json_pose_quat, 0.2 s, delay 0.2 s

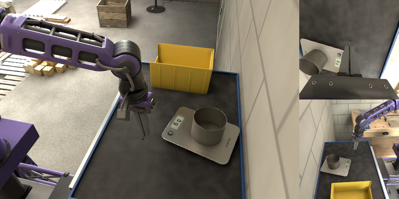R 555 111 102, 14 3 -99, -98 12 -14, 1. Camera 679 -304 621, -19 71 -68, 97 24 -2
{"arm": {"position": [0.555, 0.111, 0.102], "rotation": [0.065, -0.661, 0.747, -0.034], "gripper": 0.001}}

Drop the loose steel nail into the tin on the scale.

{"arm": {"position": [0.641, 0.163, 0.132], "rotation": [0.108, -0.679, 0.724, -0.058], "gripper": 0.000}}
